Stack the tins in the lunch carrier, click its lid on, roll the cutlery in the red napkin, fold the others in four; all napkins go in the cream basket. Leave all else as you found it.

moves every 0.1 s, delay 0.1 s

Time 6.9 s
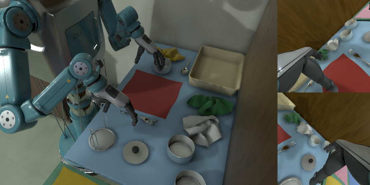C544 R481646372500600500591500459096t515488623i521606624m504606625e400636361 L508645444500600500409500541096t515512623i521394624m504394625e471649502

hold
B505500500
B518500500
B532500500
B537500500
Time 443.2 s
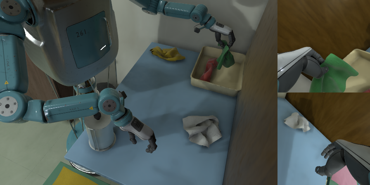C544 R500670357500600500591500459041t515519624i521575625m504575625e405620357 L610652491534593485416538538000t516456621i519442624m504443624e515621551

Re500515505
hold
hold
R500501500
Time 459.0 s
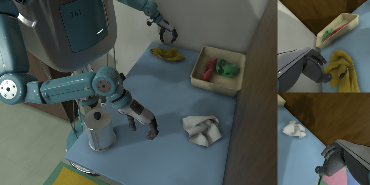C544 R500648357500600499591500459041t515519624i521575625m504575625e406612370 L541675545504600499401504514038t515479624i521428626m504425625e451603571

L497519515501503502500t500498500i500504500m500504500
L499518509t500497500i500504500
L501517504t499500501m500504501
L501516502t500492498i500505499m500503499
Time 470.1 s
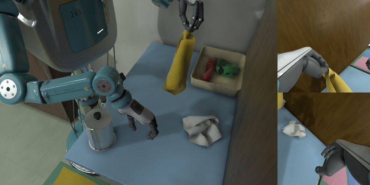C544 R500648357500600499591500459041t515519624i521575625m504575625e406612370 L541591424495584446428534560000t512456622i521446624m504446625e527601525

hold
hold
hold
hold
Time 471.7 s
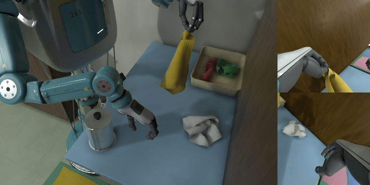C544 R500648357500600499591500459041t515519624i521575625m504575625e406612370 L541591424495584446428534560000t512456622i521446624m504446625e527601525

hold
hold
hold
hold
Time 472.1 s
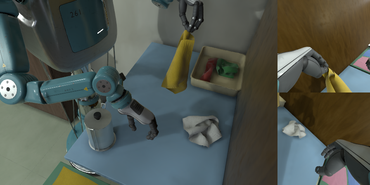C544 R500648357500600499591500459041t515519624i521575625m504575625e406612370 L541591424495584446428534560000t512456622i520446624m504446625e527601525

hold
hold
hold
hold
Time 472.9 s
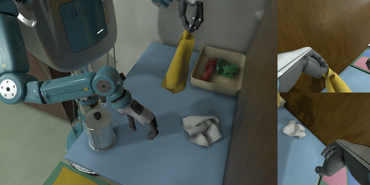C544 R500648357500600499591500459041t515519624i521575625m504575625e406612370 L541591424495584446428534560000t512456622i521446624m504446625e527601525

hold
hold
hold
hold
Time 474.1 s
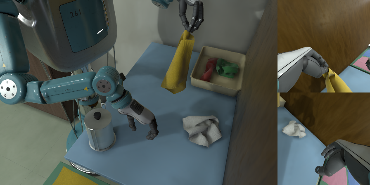C544 R500648357500600499591500459041t515519624i521575625m504575625e406612370 L541591424495584446428534560000t512456622i520446624m504446625e527601525

hold
hold
hold
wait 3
R500500501502500499500
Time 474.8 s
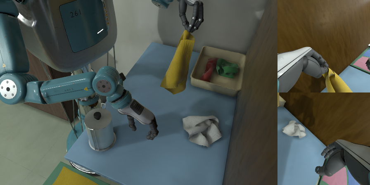C544 R500648357500600499591500459041t515519624i521575625m504575625e406612370 L541591424495584446428534560000t512456622i521446624m504446625e527601525

R501499503504499499500
R502498506506499498500
R503498509509499496500
R503498512512498495500
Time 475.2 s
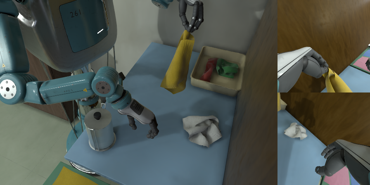C544 R501648358502600505591501460041t515519624i521575625m504575625e406612370 L541591424495584446428534560000t512456622i520446624m504446625e527601525

R503497513514498495500t500499500i500501500m500501500
R504497514515498495500
R504498514515498495500
R504498513514498494500
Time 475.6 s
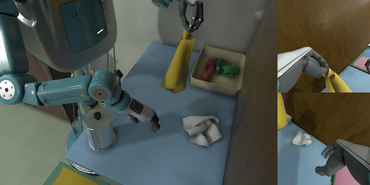C544 R503646365509596527593502463043t515518624i521576625m504576625e405614371 L541591424495584446428534560000t512456622i520446624m504446625e527601525

R504498513514498494500t500499500
R504498514515498495500
R504498514515498495500
R505498514514498494500
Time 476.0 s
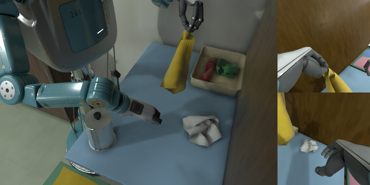C544 R504645371515588545594502466043t515518624i521576625m504576625e405615373 L541591424495584446428534560000t512456622i520446624m504446625e527601525

R504499514514498495500i500501500m500501500
R504499514515498495500
R505498514515498494500
R505499514514498494500
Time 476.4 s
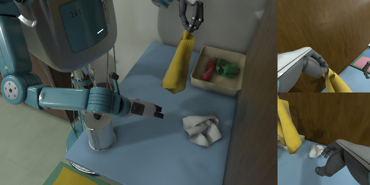C544 R507644379520573565595501469044t515517624i521576625m504577625e406618377 L541591424495584446428534560000t512456622i521446624m504446625e527601525

R504499514514498495500t500499500i500501500
R504499514514498495500
R504499514514498495500
R504499515515498495500
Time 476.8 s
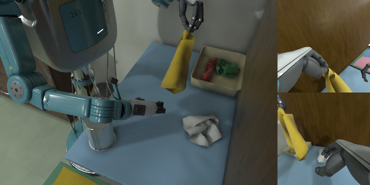C544 R509643385523556579596500472045t515517624i521577625m504577625e408620381 L541591424495584446428534560000t512456622i521446624m504446625e527601525

R505499514514498495500t500499500m500501500
R505500513513498495500
R504500512511498496500
R502500509508499497500
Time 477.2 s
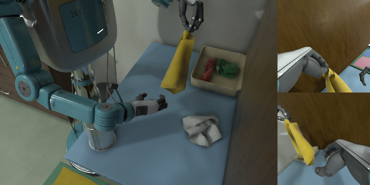C544 R511642391524539589597498474046t515516624i521577625m504577625e411621385 L541591424495584446428534560000t512456622i521446624m504446625e527601525

R501499505505499498500
hold
hold
hold
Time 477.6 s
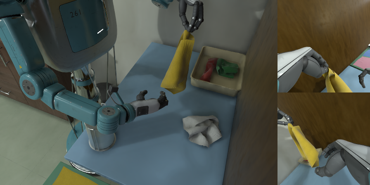C544 R511641394524531592597497476047t515516624i521577625m504578625e413622387 L541591424495584446428534560000t512456622i520446624m504446625e527601525

R500500501500501500500 L500500499500499500500
R499499501500503500500t500501500m500499500e492503499
R499499502500505500500e488505500 L499499498500498500500
R498497503500507500500 L499498497500496500500
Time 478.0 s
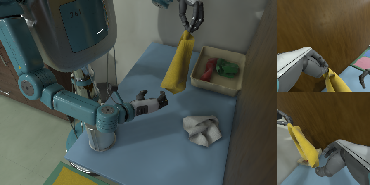C544 R511641394527531591596497472046t515517624i521577625m504577625e410623387 L541591424495584446426534559000t512456622i521446624m504446625e527602524

R498496504501508499500i500499500 L500498495500495500500
R497495505501509499500t500501500i500498500m500499500 L500498495500495500500
R497495505501510499500t501504500 L499498495500495500500
R498495505501510500500t500502500m500498500 L499498495500495500500
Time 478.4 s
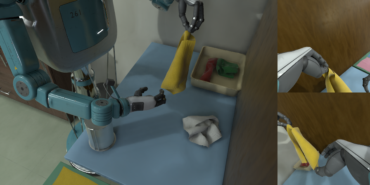C544 R511639396538530588592497461044t515517624i521576625m504576625e405626390 L541590422499584446423534554000t512456622i520447624m504446625e527602520

R498495505501510500500t500505500i500497500 L499498495500495500500
R497496505501510499500t500500501i500499500 L500498495500495499500
R497496505501510499500t500503500i500498500m500499500 L499498495500495499500
R498495506501510499500t500500499 L499498495500495500500
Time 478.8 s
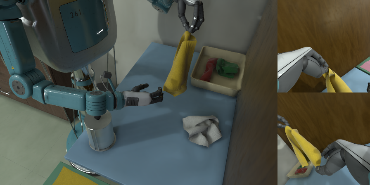C544 R510637397551528581585497448039t515520625i521574625m504575625e398629395 L541589420503584446419534548000t512456622i520447624m504446625e527603515

R498495506501510500500t500499500 L499499495500495500500
R498496505501510500500t500499500e488503512 L500498495500495500500
R498495505501510499500m500499500e488502509 L500498495500495500500
R497495506501510499500t500501500i500499500m500498500e488502510 L499499495500494500500
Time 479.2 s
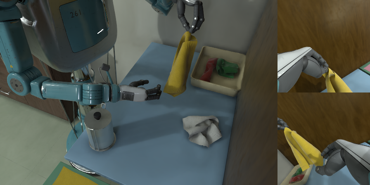C544 R510635399563527573576497436039t515520624i521573625m504574625e393631401 L541588417507584446416534542000t512456622i520447624m504446625e527603510

R498495506501510499500t500504500i500498500m500499500e491503514 L499499495500495500500
R498496506501510500500t500502500m500498500e494504520 L500498495500495500500
R498496506501510500500t500505500i500497500e496504524 L500498495500495500500
R498495505501510499500t500501500i500499500e497503527 L499498495500495500500
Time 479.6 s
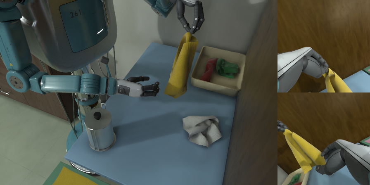C544 R509633401573526563566498425034t515523624i521571625m504572625e389632407 L541588415511584447413534535000t513456622i520447624m504446625e527603505

R498496505500509499500t500499500m500499500e500502530 L499498495500495500500
R499497504500507500500t500498500e502502529 L499499496500496500500
R499498503500505500500t500499500e501501520 L500499497500497500500
R499499502501504500500e500500510
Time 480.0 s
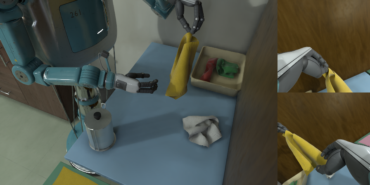C544 R509631403580525554556498417033t515523624i521570625m504571625e388633419 L540587413515584448411534529000t513456622i520446624m504446624e526603500

Re499500504
hold
hold
hold
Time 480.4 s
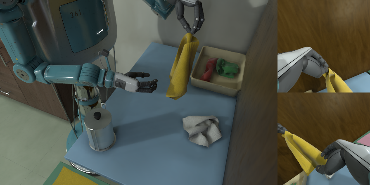C544 R508631403582524552554498416033t515523624i521570625m504571625e388633422 L540587413515584448410534529000t513456622i520446624m504446624e526603499

hold
hold
hold
hold
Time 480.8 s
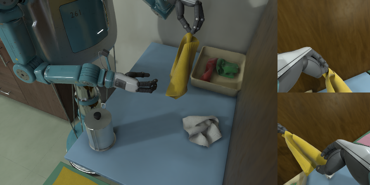C544 R508631403582524552554498416033t515523624i521570625m504571625e388633422 L540587413515584448410534529000t513456622i520446624m504446624e526603499

hold
hold
hold
hold
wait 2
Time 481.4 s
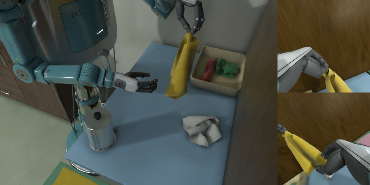C544 R508631403582524552554498416033t515523624i521570625m504571625e388633422 L540587413515584448410534529000t513456622i520446624m504446624e526603499

hold
hold
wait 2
R502501501
R504503502500500499500
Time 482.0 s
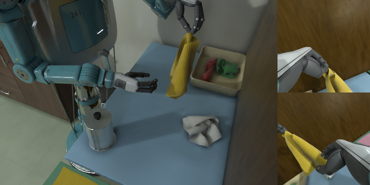C544 R509631403582524552554498416033t515523624i521570625m504571625e388633422 L540587413515584448410534529000t513456622i520446624m504446624e526603499

R508506504501500498500t500505500i500497500m500499500
R511509505501500498500t500502500i500498500m500498500
R513511506502500498500t500505499i500497499
R513512507502500498500t501513497i500492498m500495499
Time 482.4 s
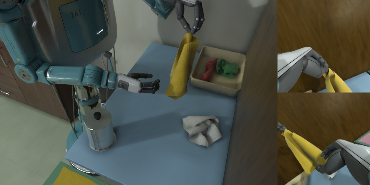C544 R512634405582521552554498416029t515525624i521568625m504570625e391633421 L540587413515584448410534529000t513456622i520446624m504446624e526603499

R509508505t500502500i500499500m500499500e504500487
Rt501506499i500496500m500498500e498499479
Rt499493502i500504502m500501501e496499478
Ri500503501e496498480
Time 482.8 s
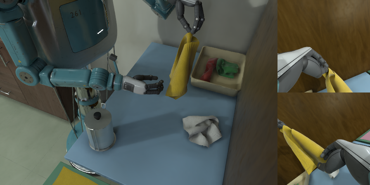C544 R516636407583520553554498416020t516531623i521565625m504567625e392633416 L541587413515584448410534529000t513456622i520446624m504446624e526603499

Re497498480
Re498497481 L500500500
Re498497482
Re499497482
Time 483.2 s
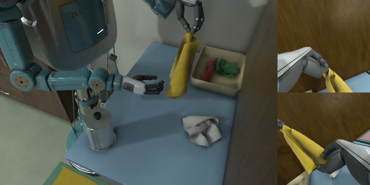C544 R515636407583520553554498416027t515526625i521568626m504568626e391632408 L540587413515584448410534529000t513456622i520446624m504446624e526603500

Re500496481
Re500495481
Re501495480
Re502494479
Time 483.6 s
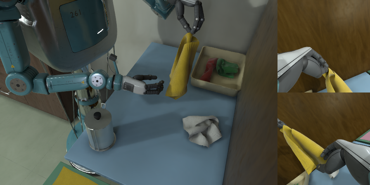C544 R515636407583520553554498416027t515526625i521568626m504568626e390630400 L540587413515584448410534529000t513456622i520446624m504446624e526603500

R502501501501500499500t500501500i500499500m500499500e503494482
R507504503
R511506505501500499500
R513505507
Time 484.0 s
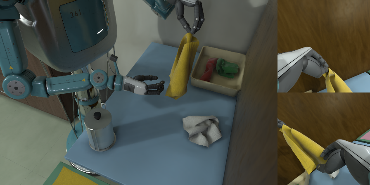C544 R517637407583519553554498416026t515527625i521567626m504567626e392629394 L540587413515584448410534529000t513456622i520446624m504446624e526603499

R513503507
R512502506
R511502505
R510502505500500500500
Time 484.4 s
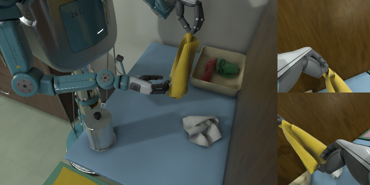C544 R522639410583518553554498416025t515527625i521567626m504567626e398630399 L540587413515584448410534529000t513456622i520446624m504446624e526603499

R509501506
R508501506
R507500506
R506500506
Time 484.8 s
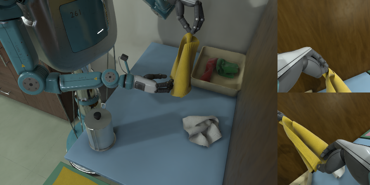C544 R526639413583518553554498416025t515527625i521567626m504567626e402630402 L540587413515584448410534529000t513456622i520446624m504446624e526603499

R506499507
R506500506
R506500506
R505500505
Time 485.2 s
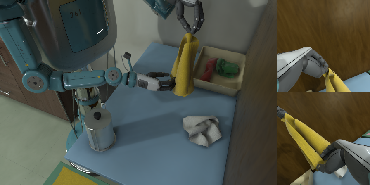C544 R529639416583518553554498416025t515527625i521567626m504567626e405630405 L540587413515584448410534529000t513456622i520446624m504446624e526603499

R504500505
R503500503
R502500502
hold
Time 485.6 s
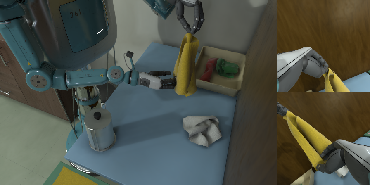C544 R531639417583518553554498416025t515527625i521567626m504567626e406630406 L540587413515584448410534529000t513456622i520446624m504446624e526603499

hold
hold
hold
R501500499500499500500
R503501498500498500500
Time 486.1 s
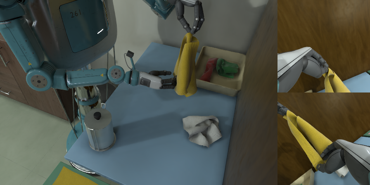C544 R531639418583518553554498416025t515527625i521567626m504567626e406630407 L540587413515584448410534529000t513456622i520446624m504446624e526603500

R505501497500497500500
R506502498500497500500
R506502499500496500500
R506501501501495500500
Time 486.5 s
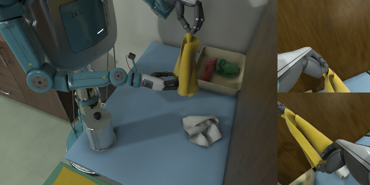C544 R533640417581518557558498418025t515527625i521567626m504567626e408629403 L540587413515584448410534529000t513456622i520446624m504446624e526603499

R506501501500495500500
R505501504500494500500
R504501504500494500500
R503500504500494500500
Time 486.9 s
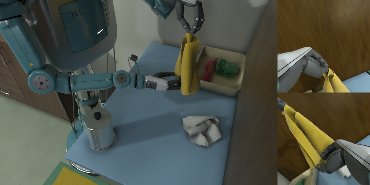C544 R535640418576517563564499423025t515527625i521567626m504567626e412627399 L540587413515584448410534529000t513456622i520446624m504446624e526603499

R503501504500495500500
R502500503500496500500
R502500502
hold
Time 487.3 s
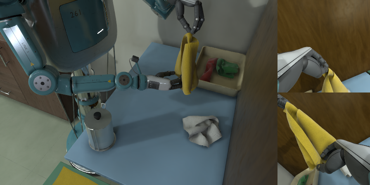C544 R536640420571517568569499428025t515527625i521567626m504567626e415625395 L540587413515584448410534529000t513456622i520446624m504446624e526603499

hold
hold
hold
hold
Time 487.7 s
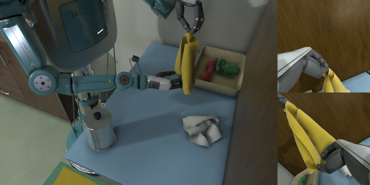C544 R536640420571517568569499428025t515527625i521567626m504567626e415625395 L540587413515584448410534529000t513456622i520446624m504446624e526603500

hold
hold
hold
hold
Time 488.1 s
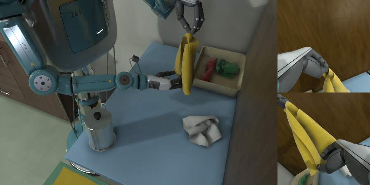C544 R536640420571517568569499428025t515527625i521567626m504567626e415625395 L540587413515584448410534529000t513456622i520446624m504446624e526603500

hold
hold
hold
hold
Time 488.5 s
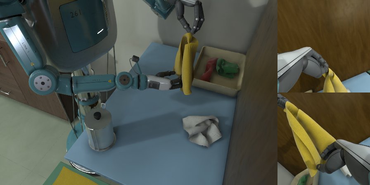C544 R536640420571517568569499428025t515527625i521567626m504567626e415625395 L540587413515584448410534529000t513456622i520446624m504446624e526603500

hold
hold
hold
hold
